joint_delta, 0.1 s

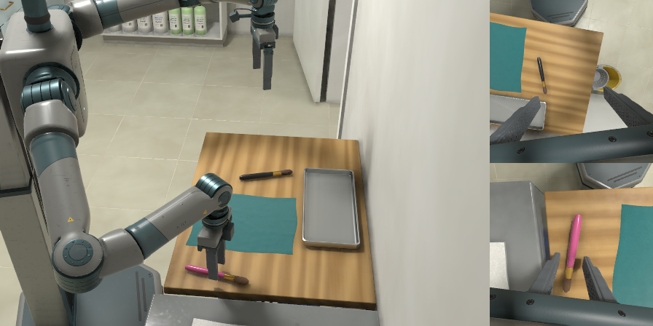R joints 9 70 -15 118 70 -94 60, 432 -490 37, 0 0 -100, 48 88 0, 46. L joints 97 14 -81 76 -86 102 -117, 671 32 300, 0 0 -100, 0 100 0, 128. Torso joints 766. Camera 300 -1479 1128, 16 78 -60, 98 -21 0

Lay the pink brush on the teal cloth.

R489489490489479516492498
